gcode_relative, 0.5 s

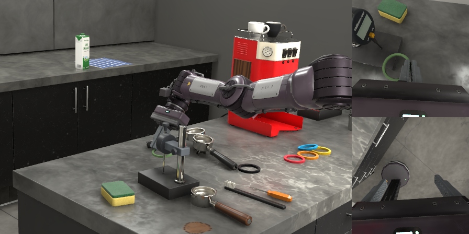R 443 -319 361, 0 0 -100, 0 -100 0, 110. L 545 600 87, -44 43 -79, 70 71 0, 4. Camera -1127 621 637, 96 -4 -26, -3 -100 5

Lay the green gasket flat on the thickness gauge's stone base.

T2 G91 G1 X-23.4 Y8.1 Z-10.7 A1.8 B2.5 C0.6 S0.0
